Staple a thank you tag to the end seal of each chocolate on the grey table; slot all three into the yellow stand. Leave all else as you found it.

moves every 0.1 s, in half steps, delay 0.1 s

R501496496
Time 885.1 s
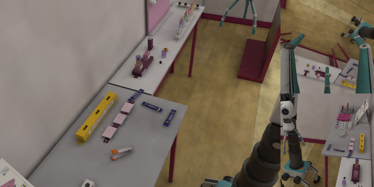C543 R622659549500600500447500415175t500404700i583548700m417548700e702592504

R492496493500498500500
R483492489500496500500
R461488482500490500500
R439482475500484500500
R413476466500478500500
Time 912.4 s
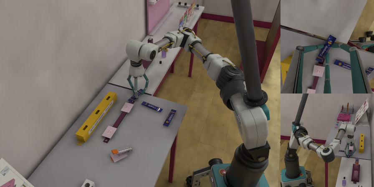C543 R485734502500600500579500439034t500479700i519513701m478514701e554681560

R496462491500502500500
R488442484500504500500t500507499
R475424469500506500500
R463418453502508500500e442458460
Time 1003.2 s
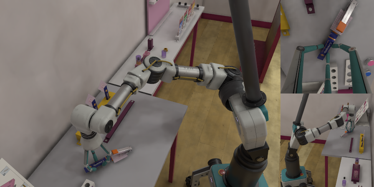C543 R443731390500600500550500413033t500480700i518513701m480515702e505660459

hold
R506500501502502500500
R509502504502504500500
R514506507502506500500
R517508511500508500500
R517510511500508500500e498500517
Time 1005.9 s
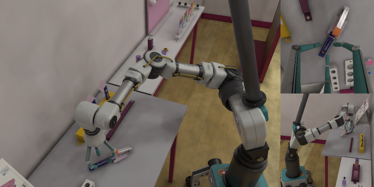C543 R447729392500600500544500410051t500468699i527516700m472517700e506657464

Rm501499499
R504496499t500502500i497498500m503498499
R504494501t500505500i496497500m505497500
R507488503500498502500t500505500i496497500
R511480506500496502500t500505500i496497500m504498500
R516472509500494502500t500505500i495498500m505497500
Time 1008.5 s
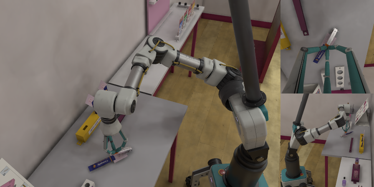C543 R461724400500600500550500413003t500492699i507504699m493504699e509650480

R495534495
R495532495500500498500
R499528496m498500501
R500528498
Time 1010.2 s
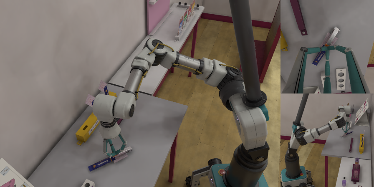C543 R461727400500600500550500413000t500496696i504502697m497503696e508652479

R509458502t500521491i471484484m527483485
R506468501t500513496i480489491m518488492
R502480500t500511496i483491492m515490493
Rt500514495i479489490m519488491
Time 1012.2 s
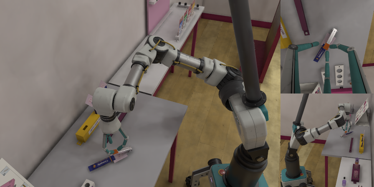C543 R462720400500600500550500413034t500460699i513508700m487507699e509649480

R471510470
R468518466500504502500
R468526466
R476536473
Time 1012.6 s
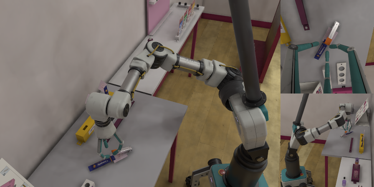C543 R456723396501600500548500412034t500460699i513508700m487507699e508651474

R484542481
R494546491e492524490
R497542497
R502534498
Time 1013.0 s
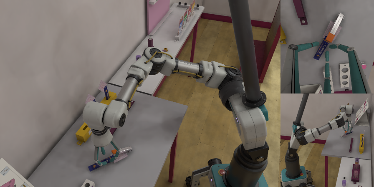C543 R453730393500600500548500412034t500460699i513508700m487507699e506656469

R502524498
hold
R502502500500502500500
hold
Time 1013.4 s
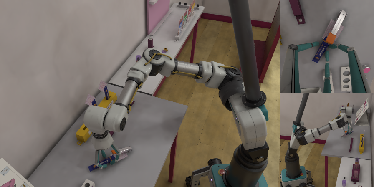C543 R453735393500600500548500412034t500460699i513508700m487507699e505658469

hold
hold
Rt500505501i496498500m504498500
hold
Rt500505501
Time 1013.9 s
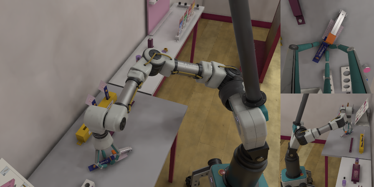C543 R453735393500600500547500412032t500461699i513507700m488507699e505658469

Rt500507500
Rt500507500
Rt500507499
Rt500508499
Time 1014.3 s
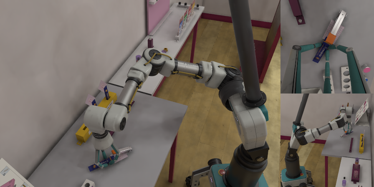C543 R453735393500600500547500412022t500469700i509506700m491506699e505658469

Ri500498500m499499501
Rm499497500
Ri500495499m499495500
Ri500493498m499494499
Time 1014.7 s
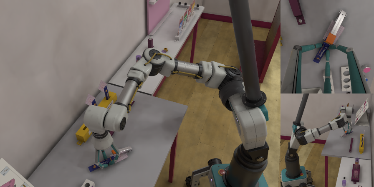C543 R453734393500600500547500412022t500472700i510507700m490507700e505658469

Ri500492498m499493499
hold
hold
R499496496
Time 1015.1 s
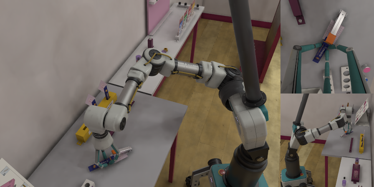C543 R453735393500600500547500412021t500470701i510505699m490505699e505658469

R493494495
R478490495
R463488498
R446484506500498500500
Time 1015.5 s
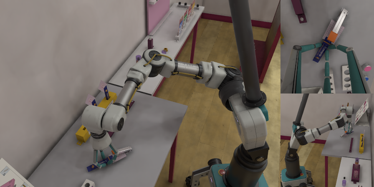C543 R451734392500600500547500412021t500470701i510505699m490505699e505658468

R438480516500494500500
R442472523500484502500e499516466
R451464529500472502500e502504471
R469456525500458502500
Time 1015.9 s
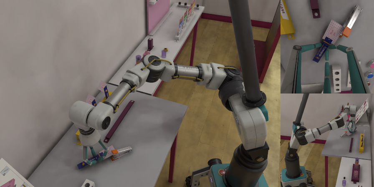C543 R440730395500600500552500415021t500470701i510505699m490505699e505661462

R482450520502448502500
R493448514502442502500
R497450513502438502500
R500452516502436502500
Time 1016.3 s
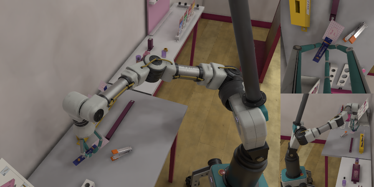C543 R436722399500600501576501435021t500470701i510505699m490505699e506659460

R500454518504436501500e507490494
R502458520506438499500e507488484
R502460520510438498500
R505464521516440497500
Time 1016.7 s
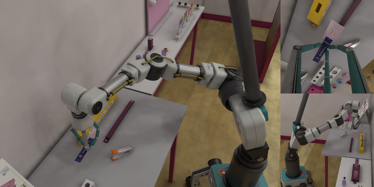C543 R436715403499600503595502468021t500470701i510505699m490505699e506657460

R505468521522440497500
R505470521527442500500
R505472521529444502500
R507476523531446503500e508490482
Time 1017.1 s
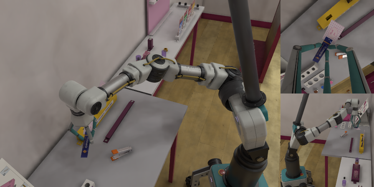C543 R436709407497599515600502503021t500470701i510505699m490505699e508655455

R507478523534446507500e508484498
R509480523535446509500e507478513
R510484525536448513500e502480528
R508486525534448515500e501480541
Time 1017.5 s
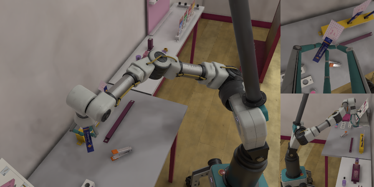C543 R436705413486594532593502536021t500470701i510505699m490505699e509652456

R508490527533448517500e499480549
R508488529531450520500e506474562
R510490528529450520500
R509492531530450524500
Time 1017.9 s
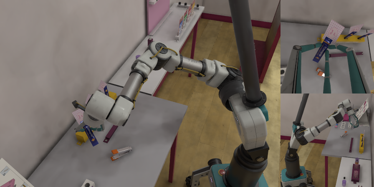C543 R435703418464583542577502563021t500470701i510505699m490505699e510647465

R507494533530452526500
R506496536530456532500
R504498536528460535500
R500502537528466541500
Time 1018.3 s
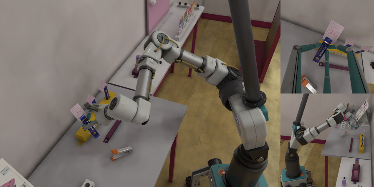C543 R434701425439567542556500583021t500470701i510505699m490505699e512642478

R496504538528474545500
R492508537527484549500
R487510534528492551500
R482512531526498554500
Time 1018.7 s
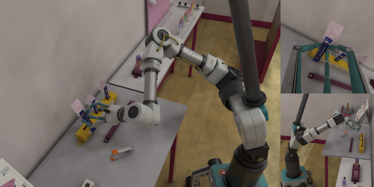C543 R432700431418540540544499590021t500470701i510505699m490505699e513641486

R479516525524500552500
R480518519520500543500
R483518514515500531500
R488512509511500520500
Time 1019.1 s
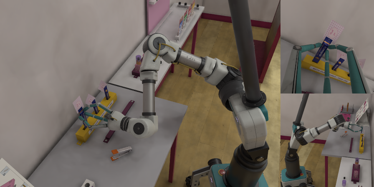C543 R427701436410510543544499590021t500470701i510505699m490505699e510646482

R493510504
hold
hold
R502498500
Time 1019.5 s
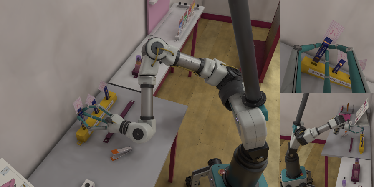C543 R426703437410502544544498590021t500470701i510505699m490505699e509649479

hold
hold
R500496502497496497500
R497496505494490489500e509486533
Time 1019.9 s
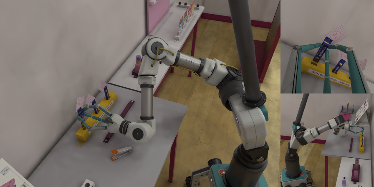C543 R425703437410503544544498590021t500470701i510505699m490505699e509649479

R497498507491488486500
R499502504
R502508500497496495500
R502510498
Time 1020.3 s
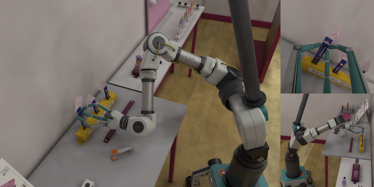C543 R425704438408510538539500592021t500470701i510505699m490505699e510647485

R503512497
R504512499
R503512497
R502510498
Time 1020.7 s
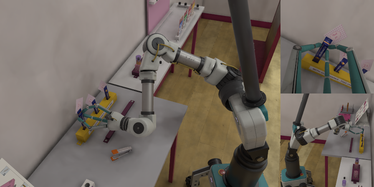C543 R425706438408511538538500592021t500470701i510505699m490505699e510648485

R502510498
R504510499
R504512499
R503510497
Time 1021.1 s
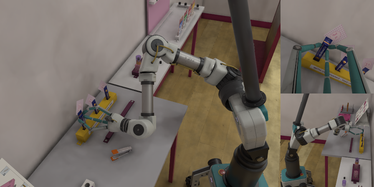C543 R425709438408511538538500592021t500470701i510505699m490505699e509649485

R502510498
R502510498
R504512499
R503512497
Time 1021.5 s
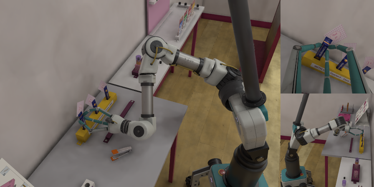C543 R425711438408511538538500592021t500470701i510505699m490505699e508651484

R503510497
R502510498
R502510500
R502512500
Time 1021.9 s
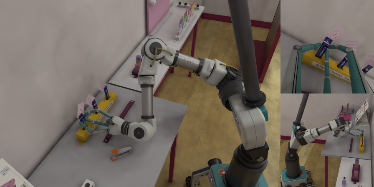C543 R425714438408511538538500592021t500470701i510505699m490505699e508652483

R503512497
R503512497
R503508497
hold
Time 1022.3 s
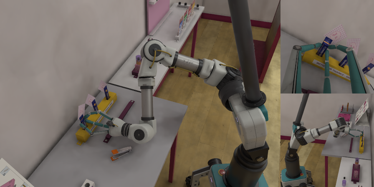C543 R425716438408511538538500592021t500470701i510505699m490504699e507654483

hold
Rt500494500i504503500m496503500
Ri503502499m497502499
Rt500494500i503502499m497502499
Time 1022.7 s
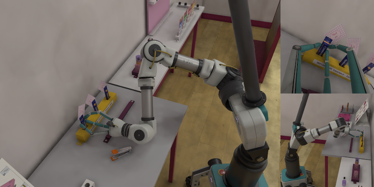C543 R425716438408511538538500592026t500467701i512505699m489505699e507654483

Rt500494499i504503500m495503500
Rt500498499m497502501
Rt500501499i502502501m498502501
Rt500503500i500501501
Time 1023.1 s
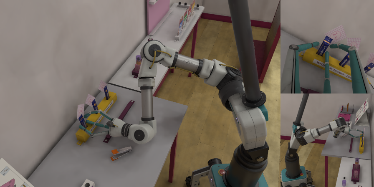C543 R425717438408511538538500592037t500461700i516508698m484508699e507654483

hold
hold
Rt500501500
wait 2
R505496497t500503500i513507500m487508500
R511494495t500498500i517510500m483510500
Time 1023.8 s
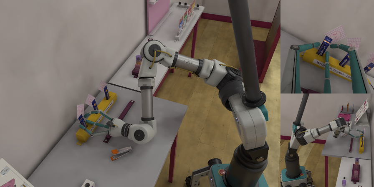C543 R425716438408511538538500592035t500464700i516509699m484509700e507654483

R525488490t500492500i520512500m480512500
R538484485t500485500i517510500m477512500
R554476476t500488500i512507500m478512500
R569468468m481509499
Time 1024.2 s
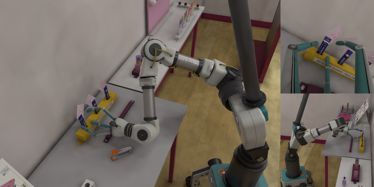C543 R430715436408511538538500592077t500454700i539523700m462523699e507653482

R580462462m493503500
R586458461m504498500
R584460463m507497501e513468468
R574464465m506497500e521450454
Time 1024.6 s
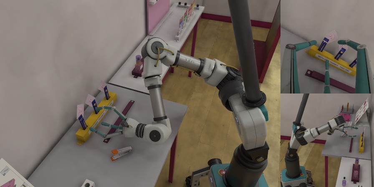C543 R443709430408511538538500593090t500450700i543525699m452527699e508650479

R558472473e525448456
R539482481e519462467
R521490491e512480481
hold
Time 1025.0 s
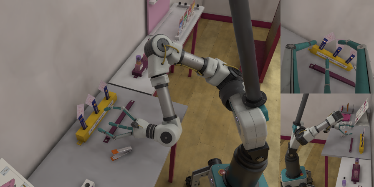C543 R452705426408511538538500593087t500450700i543525699m456525699e512642472

hold
R502500498
hold
hold
